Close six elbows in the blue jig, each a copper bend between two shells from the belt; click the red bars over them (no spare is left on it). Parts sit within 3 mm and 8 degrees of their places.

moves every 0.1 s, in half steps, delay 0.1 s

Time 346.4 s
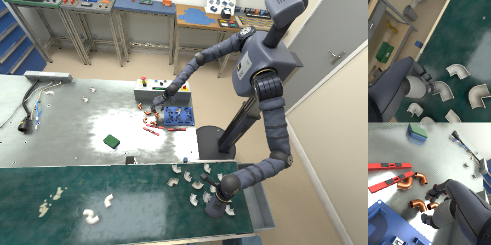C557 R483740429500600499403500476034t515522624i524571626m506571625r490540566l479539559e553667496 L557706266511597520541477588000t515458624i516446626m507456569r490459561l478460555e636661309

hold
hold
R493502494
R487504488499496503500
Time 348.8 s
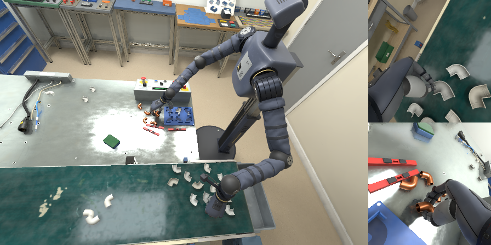C557 R480746426502600504405503469017t515531624i523562625m507563625r491540561l479540555e552666488 L557706266511597520541477588000t516459625i516446626m507456569r490459561l478460555e636661309

R547470520531440470500
R552478522526436468500
R554486521518434469500
R553490520510432470500
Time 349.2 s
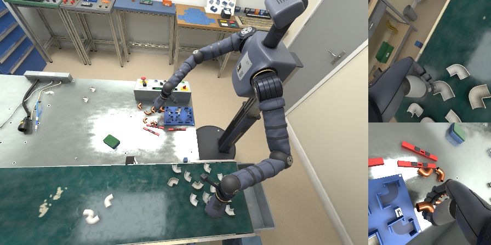C557 R490739431515594530428531437017t515531624i523562625m507563625r490541560l478540554e547659492 L557706265511597520541477588000t516459625i516446626m507456569r490459561l478460555e636661309

R553494520502430473500
R552498518494428474500
R554500517488428477500e504502520
R552498516484430481500e505502524 Lt500494498
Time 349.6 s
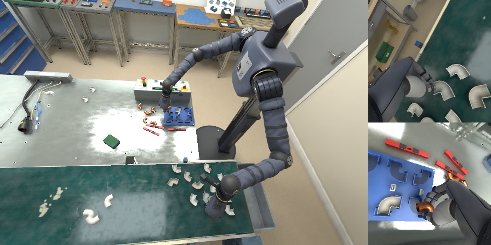C557 R502738436513591540477542412017t515531624i523562625m507563625r490541560l478540554e547658495 L557706266511597520541477588000t516459625i516446626m507456569r490459561l478460555e636661309

R551498514476430484500e510508524
R550500512473430487500
R552500511468432491500
R549500510465436493500t499504499r500501499l500500499
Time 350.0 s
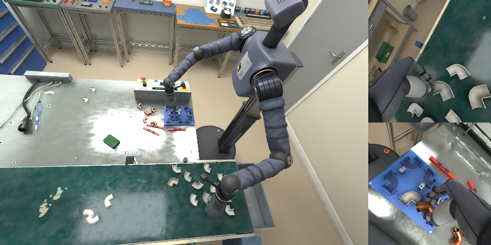C557 R513738439504595531531528409017t515531624i523562625m507563625r490541560l478540554e549659501 L557706266511597520541477588000t515458625i516446626m507456569r490459561l478460555e636661309

R543500506465444495500
R536500503471454497500
R525500503478466498500
R513500501487480499500
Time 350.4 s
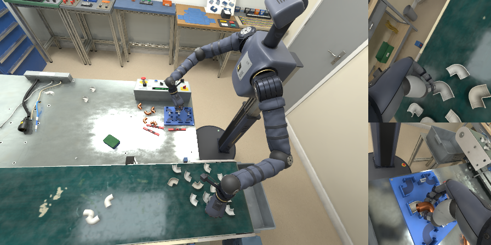C557 R522738439499600507568505427016t514531624i523562625m507563625r490542559l478540554e553663506 L557706266511597520541477588000t515458625i516446626m507456569r490459561l478460555e636661309

R507500501493492499500
R502500499497498499500
R500500500
hold
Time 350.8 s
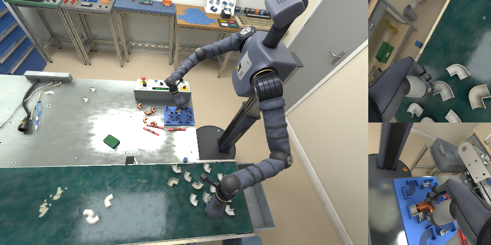C557 R524738439500600499575500433016t514531624i523562625m507563625r490542559l478540553e554664507 L557706266511597520541477588000t515458625i516446626m507456569r490459561l478460555e636661309

R500502500 L500498500
R499514503502498499500 L495486498497496499500e490502497
R499526503502496499500t501504499i500498500 L487472494497490497500
R499528503500496500500t501503499r500500501 L474446489493480494500e467464466
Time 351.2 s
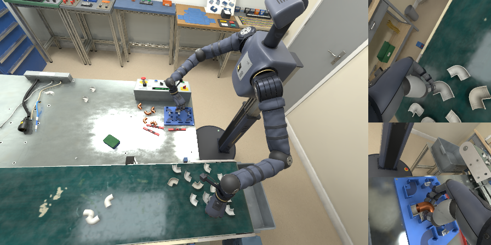C557 R524740440500600500575500434016t514531624i523562625m507563625r490542559l478540553e554665506 L557704265512598519539478590000t515458625i516446626m507456569r490459561l478460555e636661309

R499524503l501500501 L463420483492470490500e455418443
R500518500 L452400478489464489500e439374430
R500514500i500499500 L441392483488460487500e420346435
R501510502 L429398505491464489500e401334453
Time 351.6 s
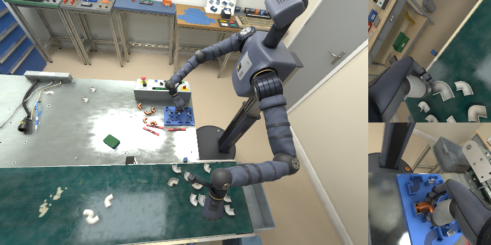C557 R524745440500600500576500435017t515531624i524562625m507563625r490542560l479540554e554666503 L548686261514598515515483597000t515458625i516446626m507456569r490459561l478460555e626644298

R499506503t500502500 L415410530493468492500e390348480
R499504503t500501500i500499500m500499500 L409440563493472494500e382384502
Rt500499500i500501500m500501500 L410464586496476495500e385422519
Rt500498500i500502500m500503501 L410486599501480497500e395458527
